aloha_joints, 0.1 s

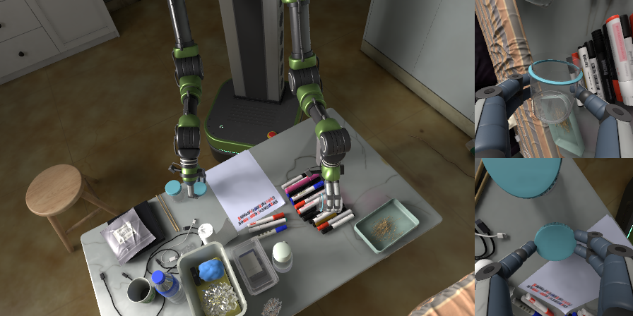R joints -21 18 78 -11 -56 -162, 623 -34 63, 2 2 -100, -100 -10 -2, 52, tips 0 -33 144, 12 36 147, -12 36 146. L joints 26 15 91 1 -104 -9, 604 452 124, 65 18 -74, -71 -22 -67, 47, tips 0 32 144, 12 -31 146, -12 -33 146. Torso joints 310. Camera 1139 417 1176, -51 -25 -82, -29 95 -12
[0.451, 0.266, 1.587, 0.023, -1.814, -0.164, 0.37, 0.000, 0.032, 0.144, 0.012, -0.031, 0.146, -0.012, -0.033, 0.146, -0.358, 0.319, 1.358, -0.188, -0.979, -2.825, 0.41, 0.000, -0.033, 0.144, 0.012, 0.036, 0.147, -0.012, 0.036, 0.146, 0.310]

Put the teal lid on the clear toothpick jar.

[0.437, 0.268, 1.563, 0.198, -1.833, -0.218, 0.26, 0.000, 0.005, 0.136, 0.012, -0.007, 0.138, -0.012, -0.009, 0.139, -0.381, 0.295, 1.446, -0.145, -0.943, -2.813, 0.29, 0.000, -0.004, 0.135, 0.012, 0.009, 0.140, -0.012, 0.009, 0.139, 0.310]
